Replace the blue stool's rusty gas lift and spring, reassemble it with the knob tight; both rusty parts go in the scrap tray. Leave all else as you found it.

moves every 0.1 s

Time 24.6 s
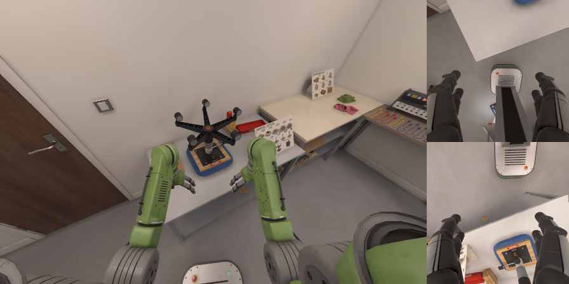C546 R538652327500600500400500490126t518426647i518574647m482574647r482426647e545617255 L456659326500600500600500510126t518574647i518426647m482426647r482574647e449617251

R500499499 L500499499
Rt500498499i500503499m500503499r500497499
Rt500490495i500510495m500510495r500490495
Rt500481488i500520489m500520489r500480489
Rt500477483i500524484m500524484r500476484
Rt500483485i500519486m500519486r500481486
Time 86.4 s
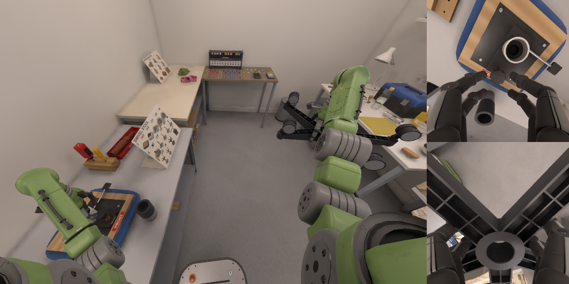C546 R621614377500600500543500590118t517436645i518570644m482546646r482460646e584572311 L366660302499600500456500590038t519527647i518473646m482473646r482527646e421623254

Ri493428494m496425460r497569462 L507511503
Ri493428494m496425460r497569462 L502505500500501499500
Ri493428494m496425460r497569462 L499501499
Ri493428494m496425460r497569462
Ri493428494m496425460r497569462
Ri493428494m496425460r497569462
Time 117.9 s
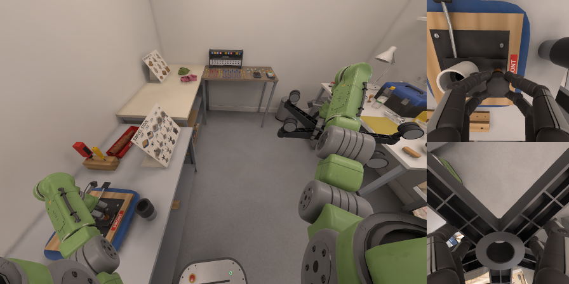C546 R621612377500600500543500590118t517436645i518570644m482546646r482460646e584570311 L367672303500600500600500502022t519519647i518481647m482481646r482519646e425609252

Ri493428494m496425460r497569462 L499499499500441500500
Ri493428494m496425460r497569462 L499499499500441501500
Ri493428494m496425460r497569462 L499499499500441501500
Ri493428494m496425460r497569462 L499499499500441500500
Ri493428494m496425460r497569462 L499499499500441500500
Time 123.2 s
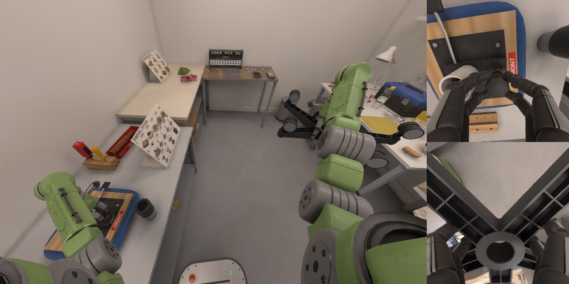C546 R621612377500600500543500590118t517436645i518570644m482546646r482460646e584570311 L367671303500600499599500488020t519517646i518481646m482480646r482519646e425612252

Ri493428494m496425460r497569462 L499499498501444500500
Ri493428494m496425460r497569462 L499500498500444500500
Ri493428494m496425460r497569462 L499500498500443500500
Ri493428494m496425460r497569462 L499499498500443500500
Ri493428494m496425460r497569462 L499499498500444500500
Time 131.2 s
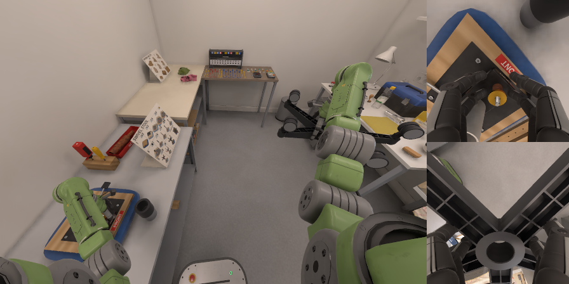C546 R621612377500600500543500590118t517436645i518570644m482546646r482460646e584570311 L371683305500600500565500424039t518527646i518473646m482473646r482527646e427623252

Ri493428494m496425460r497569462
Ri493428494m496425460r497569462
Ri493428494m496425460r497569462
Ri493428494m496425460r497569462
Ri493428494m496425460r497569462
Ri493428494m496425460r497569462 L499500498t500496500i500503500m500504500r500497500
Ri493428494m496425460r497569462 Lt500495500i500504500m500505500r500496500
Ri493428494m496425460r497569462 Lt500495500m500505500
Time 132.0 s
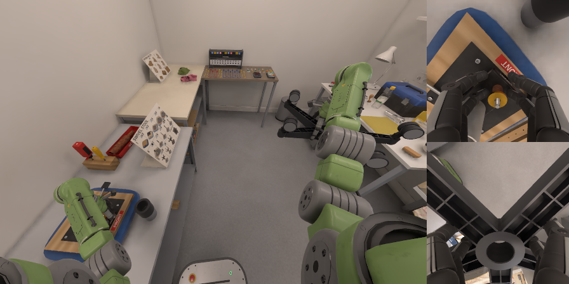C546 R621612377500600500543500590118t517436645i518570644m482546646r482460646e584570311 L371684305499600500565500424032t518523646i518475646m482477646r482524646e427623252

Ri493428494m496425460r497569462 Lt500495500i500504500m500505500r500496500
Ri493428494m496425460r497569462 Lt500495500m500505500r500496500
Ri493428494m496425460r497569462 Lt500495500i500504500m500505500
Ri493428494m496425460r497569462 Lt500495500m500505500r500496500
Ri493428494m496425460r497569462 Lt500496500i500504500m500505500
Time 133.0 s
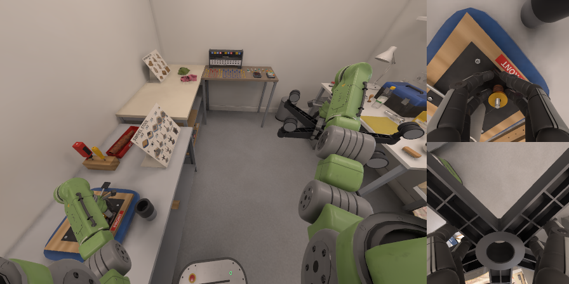C546 R621612377500600500543500590118t517436645i518570644m482546646r482460646e584570311 L371684305499600500565500424009t518510647i518485647m482483646r482520647e427623252

Ri493428494m496425460r497569462 Lt500495500i500505500
Ri493428494m496425460r497569462 Lt500496500i500505500
Ri493428494m496425460r497569462 Li500505500
Ri493428494m496425460r497569462 Li500505500m500499500
Ri493428494m496425460r497569462 Lr500499499
Ri493428494m496425460r497569462 L499498498t500495498i500506497m500505499r500494498
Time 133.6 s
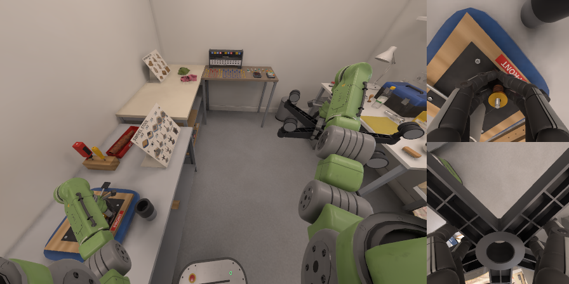C546 R621612377500600500543500590118t517436645i518570644m482546646r482460646e584570311 L371684305499600500565500424000t518505647i518492647m482482646r482519646e427623252

Ri493428494m496425460r497569462 L499493498t500499499i500505499m500503500r500497500
Ri493428494m496425460r497569462 L499485499m500501500r500501500
Ri493428494m496425460r497569462 L499475499t500496498i500507497m500504498r500497499e498493503
Ri493428494m496425460r497569462 L499469499t500494498e497492503
Ri493428494m496425460r497569462 L499471499500501500500t500495498r500496499
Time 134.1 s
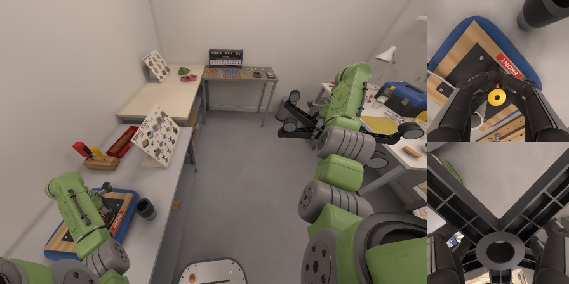C546 R621612377500600500543500590118t517436645i518570644m482546646r482460646e584570311 L371673305499600500565501424000t518505647i518493647m482486645r482516646e427621252

Ri493428494m496425460r497569462 L501478502500504499500m500501500
Ri493428494m496425460r497569462 L507490509500511499500m500501500
Ri493428494m496425460r497569462 L514502517500518500500i500506497
Ri493428494m496425460r497569462 L522517524500526500500
Ri493428494m496425460r497569462 L525527527500529500500t500497498
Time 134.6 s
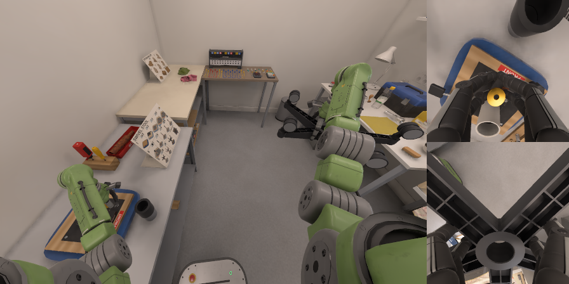C546 R621612377500600500543500590118t517436645i518570644m482546646r482460646e584570311 L378674314499600500538500408000t518505647i518492647m482487645r482515645e428620255

Ri493428494m496425460r497569462 L522533522500525500500i500505498
Ri493428494m496425460r497569462 L515534514501517500500
Ri493428494m496425460r497569462 L507529506501508500500
Ri493428494m496425460r497569462 L502521500501503500500
Ri493428494m496425460r497569462 L499514498
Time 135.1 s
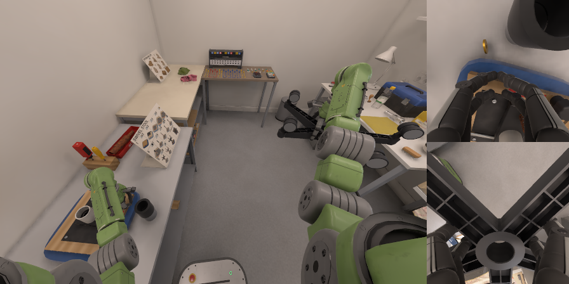C546 R621612376500600500543500590118t517436645i518570644m482546646r482460646e584570311 L384688320499600500518500402000t518505646i518492647m482487645r482515645e430626257

Ri493428494m496425460r497569462 L498510498
Ri493428494m496425460r497569462 Lt500497498
Ri493428494m496425460r497569462
Ri493428494m496425460r497569462 Li500504498
Ri493428494m496425460r497569462 Lt500497499
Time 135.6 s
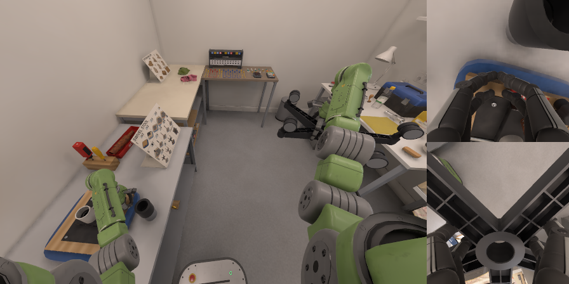C546 R621612377500600500543500590118t517436645i518570644m482546646r482460646e584570311 L384691320499600500518500402000t518505646i518493646m482487645r482515645e430627257

Ri493428494m496425460r497569462
Ri493428494m496425460r497569462
Ri493428494m496425460r497569462 Lt500498499
Ri493428494m496425460r497569462 L500499499
Ri493428494m496425460r497569462
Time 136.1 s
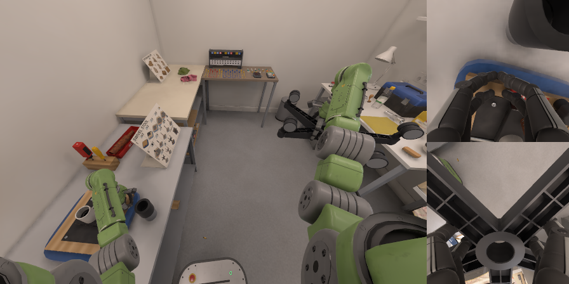C546 R621612377500600500543500590118t517436645i518570644m482546646r482460646e584570311 L384690320499600500518500402000t518505646i518493646m482487645r482515645e430627257

Ri493428494m496425460r497569462
Ri493428494m496425460r497569462
Ri493428494m496425460r497569462
Ri493428494m496425460r497569462
Ri493428494m496425460r497569462
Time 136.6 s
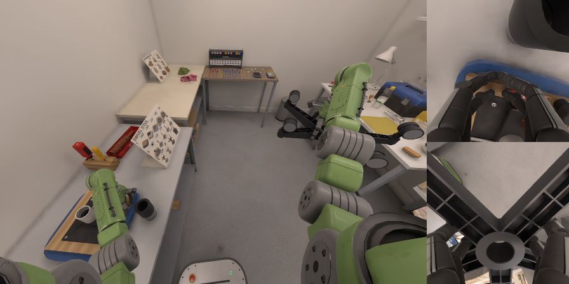C546 R621612377500600500543500590118t517436645i518570644m482546646r482460646e584570311 L384690320499600500518500402000t518505646i518493646m482487645r482515645e430627257

Ri493428494m496425460r497569462
Ri493428494m496425460r497569462
Ri493428494m496425460r497569462
Ri493428494m496425460r497569462
Ri493428494m496425460r497569462
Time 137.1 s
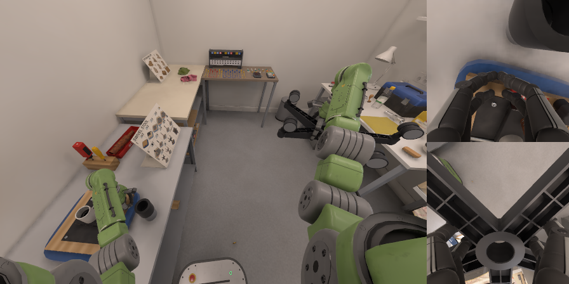C546 R621612377500600500543500590118t517436645i518570644m482546646r482460646e584570311 L384690320499600500518500402000t518505646i518493646m482487645r482515645e430627257

Ri493428494m496425460r497569462
Ri493428494m496425460r497569462
Ri493428494m496425460r497569462
Ri493428494m496425460r497569462
Ri493428494m496425460r497569462
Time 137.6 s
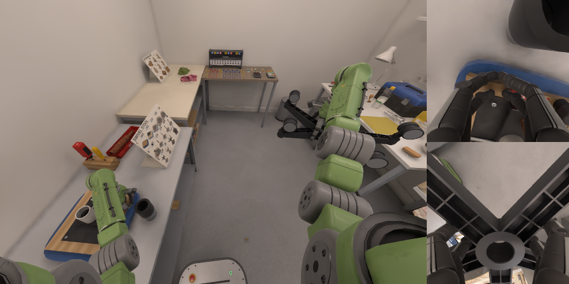C546 R621612377500600500543500590118t517436645i518570644m482546646r482460646e584570311 L384690320499600500518500402000t518505646i518493646m482487645r482515645e430627257

Ri493428494m496425460r497569462
Ri493428494m496425460r497569462
Ri493428494m496425460r497569462
Ri493428494m496425460r497569462
Ri493428494m496425460r497569462
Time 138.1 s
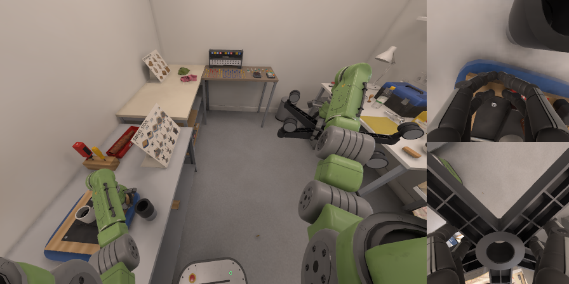C546 R621612377500600500543500590118t517436645i518570644m482546646r482460646e584570311 L384690320499600500518500402000t518505646i518493646m482487645r482515645e430627257

Ri493428494m496425460r497569462
Ri493428494m496425460r497569462
Ri493428494m496425460r497569462
Ri493428494m496425460r497569462
Ri493428494m496425460r497569462
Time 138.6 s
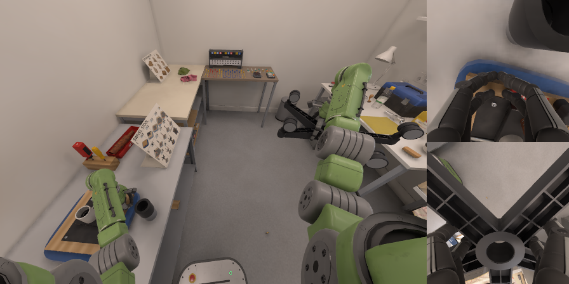C546 R621612377500600500543500590118t517436645i518570644m482546646r482460646e584570311 L384690320499600500518500402000t518505646i518493646m482487645r482515645e430627257

Ri493428494m496425460r497569462
Ri493428494m496425460r497569462
Ri493428494m496425460r497569462
Ri493428494m496425460r497569462
Ri493428494m496425460r497569462
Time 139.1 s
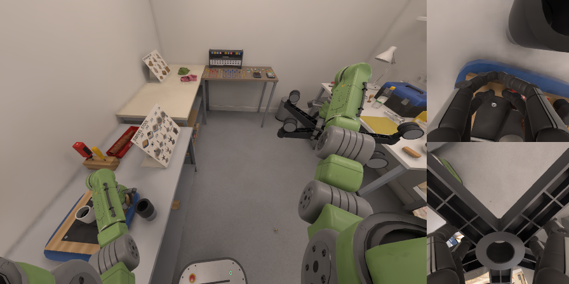C546 R621612377500600500543500590118t517436645i518570644m482546646r482460646e584570311 L384690320499600500518500402000t518505646i518493646m482487645r482515645e430627257

Ri493428494m496425460r497569462
Ri493428494m496425460r497569462
Ri493428494m496425460r497569462 Li500503498
Ri493428494m496425460r497569462
Ri493428494m496425460r497569462
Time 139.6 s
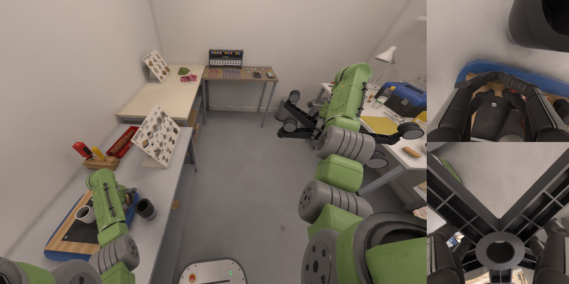C546 R621612377500600500543500590118t517436645i518570644m482546646r482460646e584570311 L384690320499600500518500402000t518505646i518492646m482487645r482515645e430627257

Ri493428494m496425460r497569462
Ri493428494m496425460r497569462
Ri493428494m496425460r497569462 Li500504499
Ri493428494m496425460r497569462
Ri493428494m496425460r497569462
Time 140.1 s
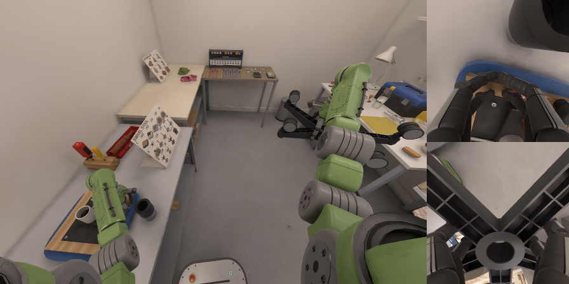C546 R621612377500600500543500590118t517436645i518570644m482546646r482460646e584570311 L384690320499600500518500402000t518505646i518492646m482487645r482515645e430627257

Ri493428494m496425460r497569462
Ri493428494m496425460r497569462
Ri493428494m496425460r497569462
Ri493428494m496425460r497569462
Ri493428494m496425460r497569462
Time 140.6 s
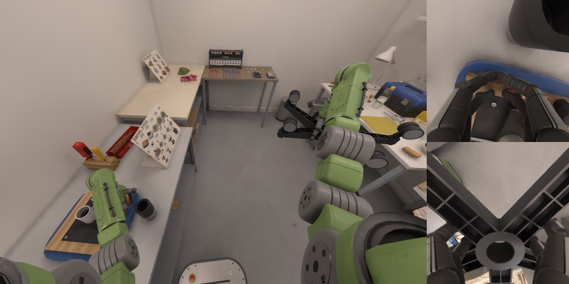C546 R621612377500600500543500590118t517436645i518570644m482546646r482460646e584570311 L384690320499600500518500402000t518505646i518492646m482487645r482515645e430627257

Ri493428494m496425460r497569462
Ri493428494m496425460r497569462
Ri493428494m496425460r497569462
Ri493428494m496425460r497569462
Ri493428494m496425460r497569462
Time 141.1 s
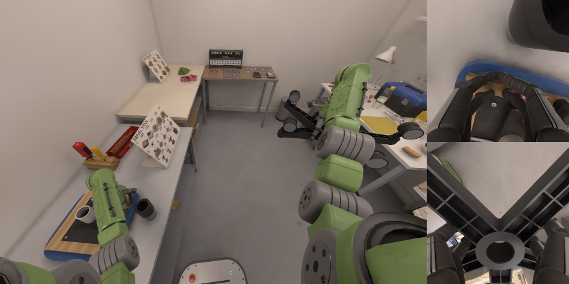C546 R621612377500600500543500590118t517436645i518570644m482546646r482460646e584570311 L384690320499600500518500402000t518505646i518492646m482487645r482515645e430627257

Ri493428494m496425460r497569462
Ri493428494m496425460r497569462
Ri493428494m496425460r497569462
Ri493428494m496425460r497569462
Ri493428494m496425460r497569462
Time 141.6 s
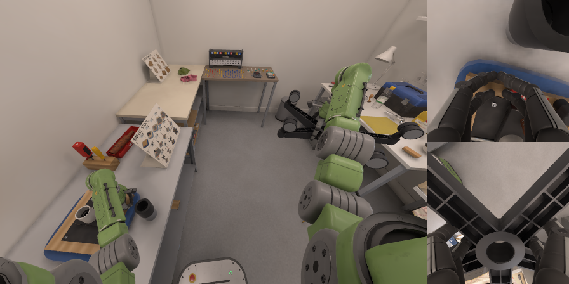C546 R621612377500600500543500590118t517436645i518570644m482546646r482460646e584570311 L384690320499600500518500402000t518505646i518492646m482487645r482515645e430627257

Ri493428494m496425460r497569462
Ri493428494m496425460r497569462
Ri493428494m496425460r497569462
Ri493428494m496425460r497569462
Ri493428494m496425460r497569462
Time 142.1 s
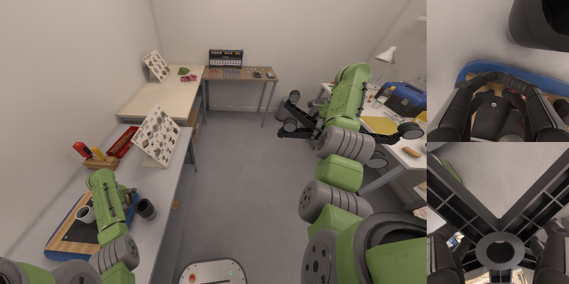C546 R621612377500600500543500590118t517436645i518570644m482546646r482460646e584570311 L384690320499600500518500402000t518505646i518492646m482487645r482515645e430627257

Ri493428494m496425460r497569462
Ri493428494m496425460r497569462
Ri493428494m496425460r497569462
Ri493428494m496425460r497569462
Ri493428494m496425460r497569462
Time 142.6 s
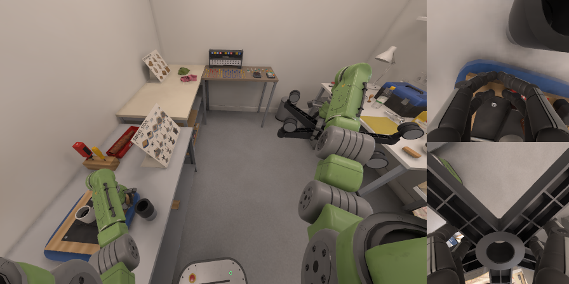C546 R621612377500600500543500590118t517436645i518570644m482546646r482460646e584570311 L384690320499600500518500402000t518505646i518492646m482487645r482515645e430627257

Ri493428494m496425460r497569462
Ri493428494m496425460r497569462
Ri493428494m496425460r497569462
Ri493428494m496425460r497569462
Ri493428494m496425460r497569462
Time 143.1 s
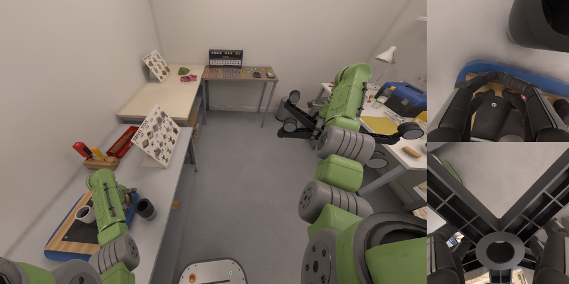C546 R621612377500600500543500590118t517436645i518570644m482546646r482460646e584570311 L384690320499600500518500402000t518505646i518492646m482487645r482515645e430627257

Ri493428494m496425460r497569462
Ri493428494m496425460r497569462
Ri493428494m496425460r497569462
Ri493428494m496425460r497569462
Ri493428494m496425460r497569462 L499499498
Ri493428494m496425460r497569462 L499491498t500504500i500498500m500497501r500502501
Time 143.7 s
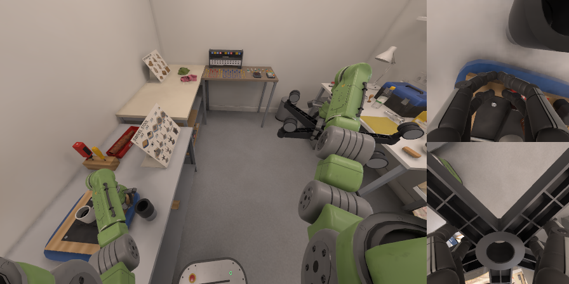C546 R621612377500600500543500590118t517436645i518570644m482546646r482460646e584570311 L384690320499600500518500402000t518505646i518492646m482487645r482515645e430627257

Ri493428494m496425460r497569462 L498482498t500515501i500488501m500491502r500507501
Ri493428494m496425460r497569462 L496474496500497500500t500522500i500480501m500487502r500511501
Ri493428494m496425460r497569462 L493470492500493499500t500518500i500482501
Ri493428494m496425460r497569462 L485467485500485499500
Ri493428494m496425460r497569462 L477467477500477499500t500502500i500496499
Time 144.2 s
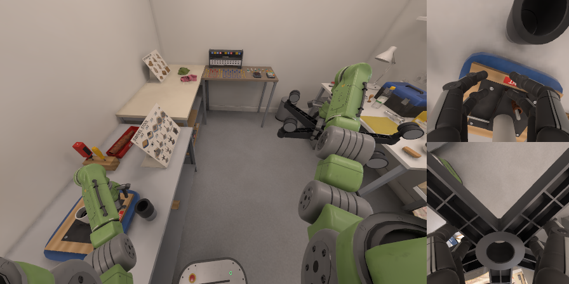C546 R621612377500600500543500590118t517436645i518570644m482546646r482460646e584570311 L381677317499600500529501404039t518528646i518473647m482475647r482526647e429622256

Ri493428494m496425460r497569462 L474474472500473499500
Ri493428494m496425460r497569462 L475483472500473499500
Ri493428494m496425460r497569462 L482494479499480500500t500499500
Ri493428494m496425460r497569462 L489502487499488500500i500501500
Ri493428494m496425460r497569462 L495504493500494500500t500499500
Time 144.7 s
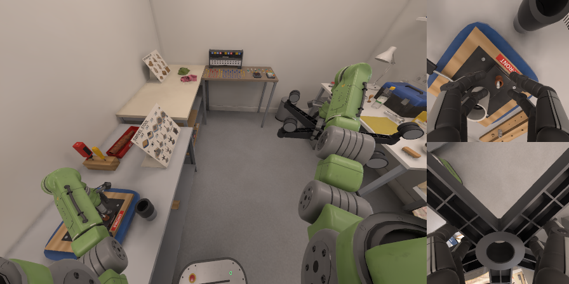C546 R621612377500600500543500590118t517436645i518570644m482546646r482460646e584570311 L372670306500600500563500423039t518527647i518472646m482474647r482526647e426617253

Ri493428494m496425460r497569462 L497502497
Ri493428494m496425460r497569462
Ri493428494m496425460r497569462
Ri493428494m496425460r497569462 L499501498
Ri493428494m496425460r497569462 L499509496
Ri493428494m496425460r497569462 L499519495
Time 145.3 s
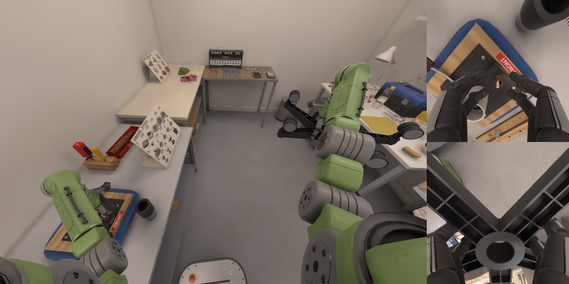C546 R621612377500600500543500590118t517436645i518570644m482546646r482460646e584570311 L371672305500600500565500424037t518527646i518473646m482474647r482526647e426618252

Ri493428494m496425460r497569462 L499526496
Ri493428494m496425460r497569462 L499528497
Ri493428494m496425460r497569462e499496502 L499523498e500513500
Ri493428494m496425460r497569462 L499516498
Ri493428494m496425460r497569462 L499508499
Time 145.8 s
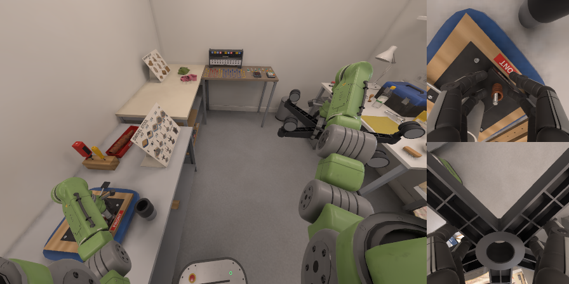C546 R621611377500600500543500590118t517436645i518570644m482546646r482460646e584569311 L371682305500600500565500424037t518527646i518473646m482474647r482526647e427623251

Ri493428493m496425459r497569462 L499502499
Ri493428494m496425460r497569462
Ri493428494m496425460r497569462
Ri493428494m496425460r497569462 Lt500498500i500502500m500503500r500498500
Ri493428494m496425460r497569462 Lt500495500i500505500m500506500r500495500
Ri493428494m496425460r497569462
